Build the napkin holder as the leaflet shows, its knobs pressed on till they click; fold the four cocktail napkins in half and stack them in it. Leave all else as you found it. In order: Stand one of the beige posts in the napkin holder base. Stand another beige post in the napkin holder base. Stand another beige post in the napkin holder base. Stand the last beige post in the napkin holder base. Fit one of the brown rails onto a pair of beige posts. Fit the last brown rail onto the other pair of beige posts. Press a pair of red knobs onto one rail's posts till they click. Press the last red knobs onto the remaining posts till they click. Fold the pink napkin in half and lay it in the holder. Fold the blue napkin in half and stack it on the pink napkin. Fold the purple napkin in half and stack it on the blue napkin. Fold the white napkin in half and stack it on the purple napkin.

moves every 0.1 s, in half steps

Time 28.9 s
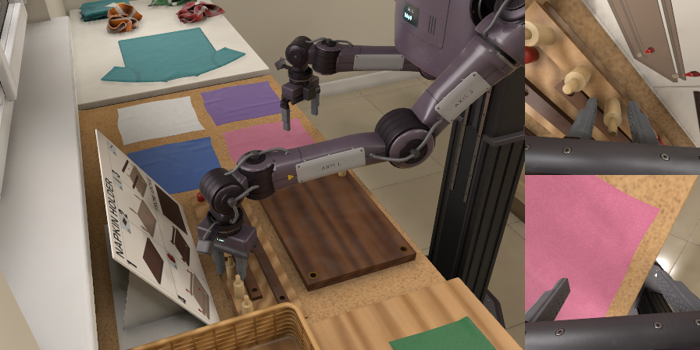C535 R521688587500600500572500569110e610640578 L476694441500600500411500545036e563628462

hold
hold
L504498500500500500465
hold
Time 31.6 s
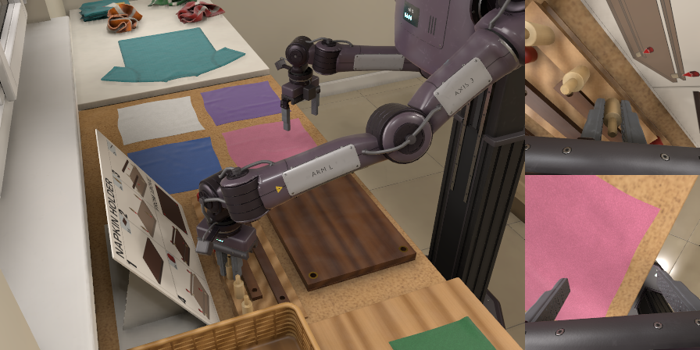C535 R521688587500600500572500569110e610640578 L476694441500600500411500545019e556614445

L504498500e474458493
Le476460499
Le476462505
Le476464511
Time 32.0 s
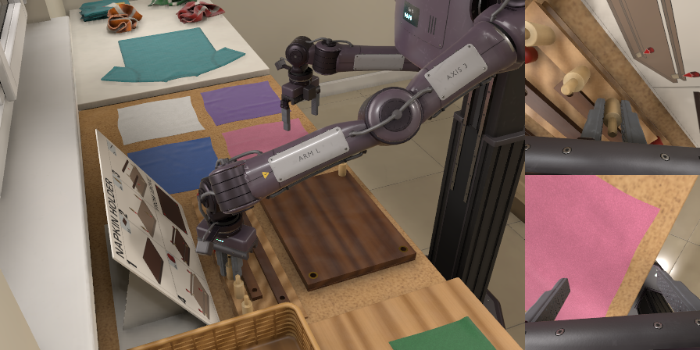C535 R521688587500600500572500569110e610639578 L476694441500600500410500545019e551606444

L504492500
L504484500
L504476500
L506470502
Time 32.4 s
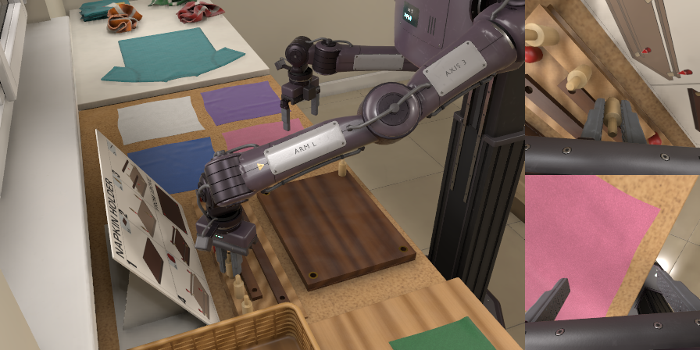C535 R521688587500600500572500569110e610640578 L476690441500600500410500544019e550604443

L518472511500510500500
L535480521500524500500
L541486527500530500500e527522473
L535486529500528500500e513496470
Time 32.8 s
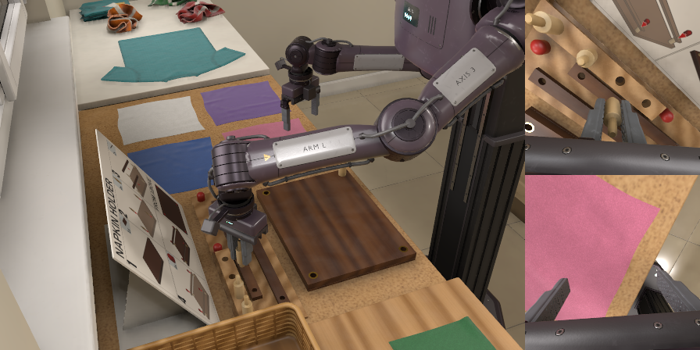C535 R521688587500600500572500569110e610639578 L482686445499600500420499559019e556609437

L533488533500526500500e505476466
L535490541500528498500e503472470
L535490549502530498500e501478480
L533492553502532498500e498486490
